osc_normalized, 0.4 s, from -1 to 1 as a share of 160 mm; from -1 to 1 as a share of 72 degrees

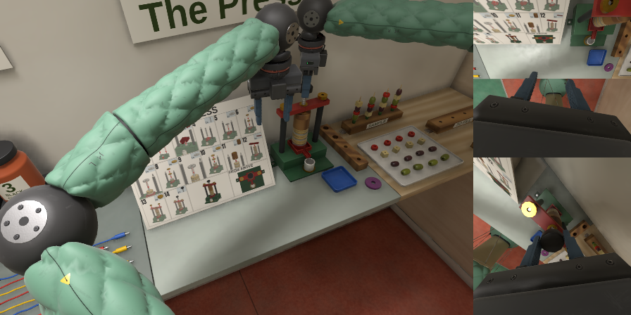R 873 -150 276, 0 1 -100, 85 -52 0, 43. L 743 25 312, 0 0 -100, -23 -97 0, 57. Base. Camera 238 300 725, 69 -24 -69, -38 -92 -6

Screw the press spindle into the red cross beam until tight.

[0.003, 0.001, -0.005, -0.001, 0.002, -0.685, 0.35, 0.000, 0.000, 0.000, 0.000, 0.000, 0.000, -0.03, 0.000, 0.000, 0.000]
